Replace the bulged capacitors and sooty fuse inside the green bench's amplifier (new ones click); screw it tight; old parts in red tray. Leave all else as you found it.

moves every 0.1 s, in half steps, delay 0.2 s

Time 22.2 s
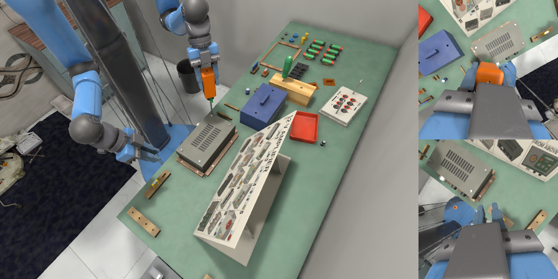C556 R442655340552585510517502401018e380615407 L489633394509593464403499475046e451616478

L565504451
L556506460
L534510478
L512514492
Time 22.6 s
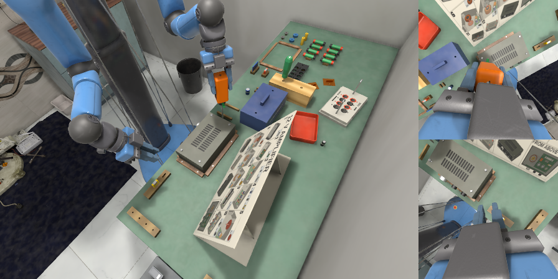C556 R442655340552585510517502401018e380615407 L501633386508593464403499475046e458615467

L500508500
hold
hold
hold
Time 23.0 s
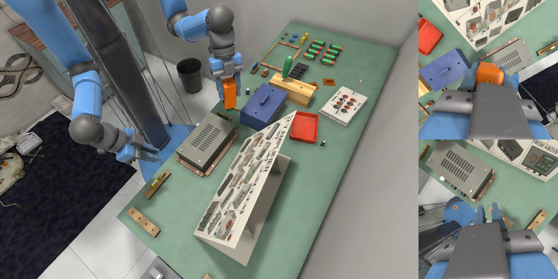C556 R442655340552585510517502401018e380615407 L505636382509593464403499475046e460614464

L500502500
L499504498
L500508500
L498510501
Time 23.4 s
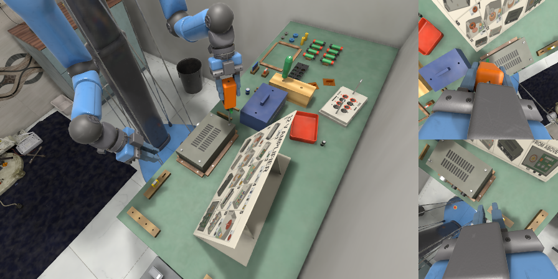C556 R442655340552585510517502401018e380615407 L505636382509593464403499475046e460614464

L498514501
L500514500
hold
hold
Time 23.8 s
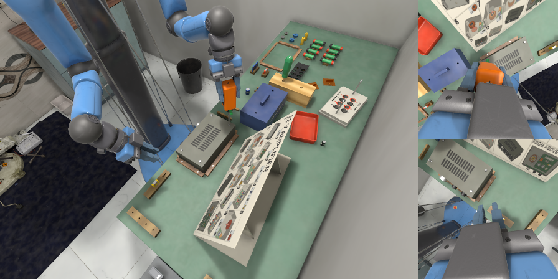C556 R442655340552585510517502401018e380615407 L505637382509593464403499475046e460614464

L502516499
hold
hold
hold
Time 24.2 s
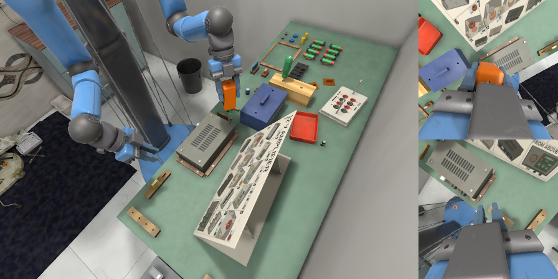C556 R442655340552585510517502401018e380615407 L505637382509593464403499475046e460614465

hold
hold
hold
hold
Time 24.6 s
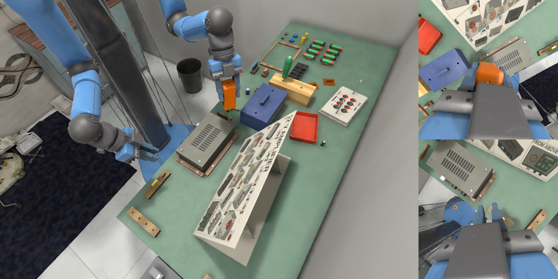C556 R442655340552585510517502401018e380615407 L505637382509593464403500475046e460615465

L502516499
hold
hold
hold
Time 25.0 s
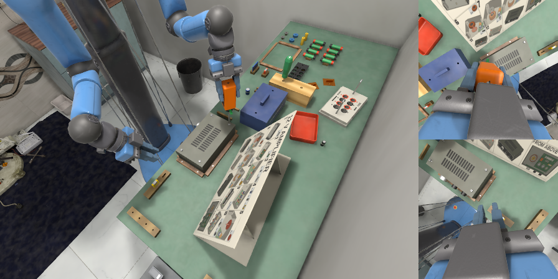C556 R442655340552585510517502401018e380615407 L505637382509593464403500475046e460615464

hold
hold
L502516499
hold
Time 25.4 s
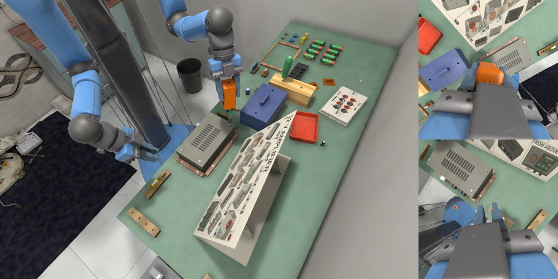C556 R442655340552585510517502401018e380615407 L505637382509593464403499475046e460614464

hold
hold
hold
hold
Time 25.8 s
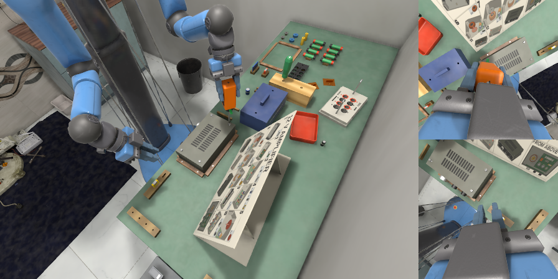C556 R442655340552585510517502401018e380615407 L505637382509593464403499475046e460614464

L502516499
hold
hold
hold
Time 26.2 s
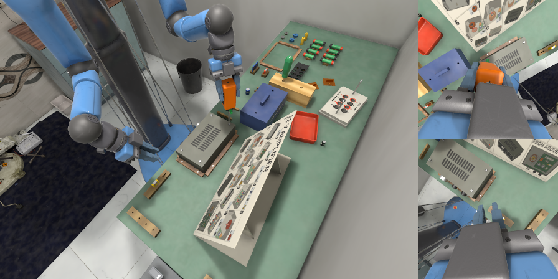C556 R442655340552585510517502401018e380615407 L505636382509593464403499475046e460614464

hold
L500508500
L500498500
L502484499
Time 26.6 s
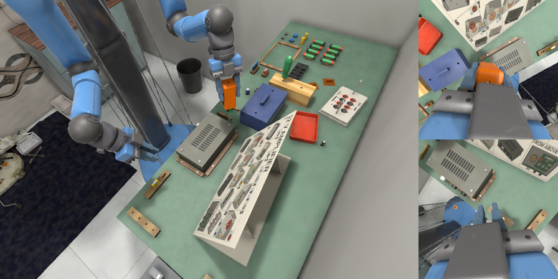C556 R442655340552585510517502401018e380615407 L505636382509593464403499475046e460614464

L498472496
L484474481
L469482462
L456492440
